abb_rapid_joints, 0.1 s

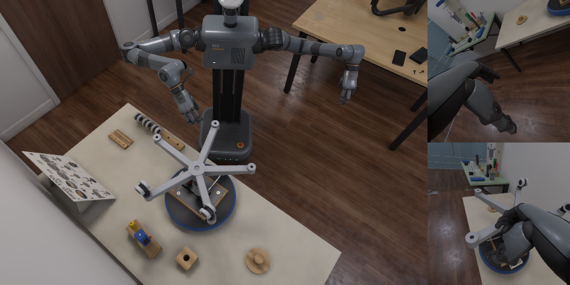R joints 43 80 -24 132 86 -62 58, 514 -124 448, -10 44 -89, 97 24 0, 53, tips 17 12 124, 27 81 125, 6 81 125, -16 81 121. L joints -38 39 67 122 81 -90 -22, 241 607 325, -1 1 -100, -100 0 1, 96, tips 17 11 122, 29 -103 124, 6 -105 125, -13 -41 67. Torso joints 609. Base. Camera 1343 16 1516, -53 -4 -84, -7 100 -1
T_ROB_R: MoveAbsJ [42.7,80.5,-23.7,132.2,86.4,-61.5,57.6], vmax, fine, tool0;
T_ROB_R: g_MoveTo 52.7;
T_ROB_R: Set_thumb [16.7,12.1,123.8];
T_ROB_R: Set_index [26.7,81.2,125.0];
T_ROB_R: Set_middle [5.6,81.4,124.8];
T_ROB_R: Set_ring [-15.7,81.2,121.0];
T_ROB_L: MoveAbsJ [-37.9,39.4,66.9,122.4,80.7,-90.2,-22.0], vmax, fine, tool0;
T_ROB_L: g_MoveTo 96.0;
T_ROB_L: Set_thumb [17.0,10.8,122.2];
T_ROB_L: Set_index [28.8,-103.3,124.4];
T_ROB_L: Set_middle [5.6,-105.5,124.6];
T_ROB_L: Set_ring [-13.1,-40.5,66.6];
Set_torso [608.7];
Set_base [0.0,0.0,0.0];

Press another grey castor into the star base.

T_ROB_R: MoveAbsJ [27.9,89.3,-12.4,132.1,99.1,-55.1,42.4], vmax, fine, tool0;
T_ROB_R: g_MoveTo 52.2;
T_ROB_R: Set_thumb [16.8,12.4,123.9];
T_ROB_R: Set_index [26.9,81.4,125.0];
T_ROB_R: Set_middle [5.6,81.5,124.8];
T_ROB_R: Set_ring [-15.3,81.6,121.0];
T_ROB_L: MoveAbsJ [-37.9,39.4,66.8,122.4,80.7,-90.2,-22.1], vmax, fine, tool0;
T_ROB_L: Set_thumb [17.1,11.7,122.2];
T_ROB_L: Set_index [29.1,-104.8,124.3];
T_ROB_L: Set_middle [5.6,-105.3,124.6];
T_ROB_L: Set_ring [-13.3,-40.5,66.7];
